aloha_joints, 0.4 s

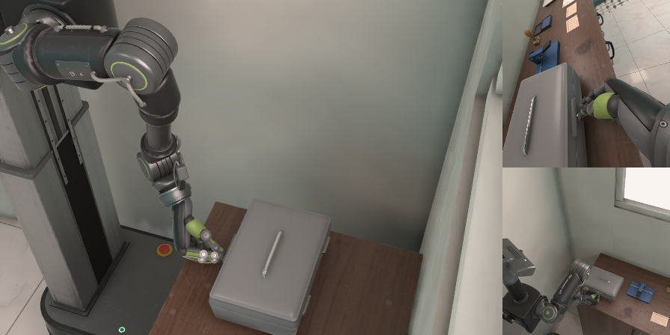R joints 114 6 8 126 -145 -62 -77, 420 -210 49, 89 8 -44, -21 -80 -56, 0, tips 15 47 112, 25 54 110, 7 58 116, -12 48 55, -26 45 51. Torso joints 833. Camera 752 -898 1100, -24 64 -73, 94 33 -2
[1.986, 0.111, 0.137, 2.207, -2.531, -1.083, -1.343, 0.00, 0.015, 0.047, 0.112, 0.025, 0.054, 0.110, 0.007, 0.058, 0.116, -0.012, 0.048, 0.055, -0.026, 0.045, 0.051, 0.833]

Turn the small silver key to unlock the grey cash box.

[1.979, 0.108, 0.139, 2.233, -2.540, -1.106, -1.322, 0.00, 0.015, 0.044, 0.112, 0.025, 0.056, 0.111, 0.007, 0.061, 0.116, -0.012, 0.046, 0.056, -0.025, 0.045, 0.051, 0.833]
